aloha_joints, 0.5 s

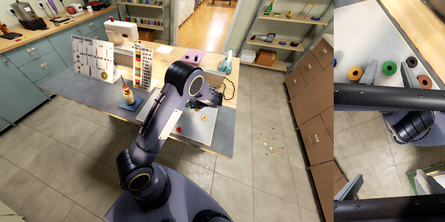R joints -32 -30 -3 104 -21 115 22, 179 -280 349, 0 0 -100, 0 100 0, 110. L joints -24 52 -15 88 -64 62 -56, 569 240 56, 23 67 -70, 94 -33 0, 46. Torso joints 505. Camera 34 42 653, 51 36 -78, 57 -82 0
[-0.411, 0.907, -0.265, 1.529, -1.115, 1.085, -0.969, 0.42, -0.567, -0.524, -0.053, 1.808, -0.364, 2.013, 0.392, 1.00, 0.505]

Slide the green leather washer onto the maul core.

[-0.376, 0.957, -0.275, 1.528, -1.140, 1.021, -0.938, 0.39, -0.567, -0.525, -0.052, 1.809, -0.364, 2.013, 0.392, 1.00, 0.505]
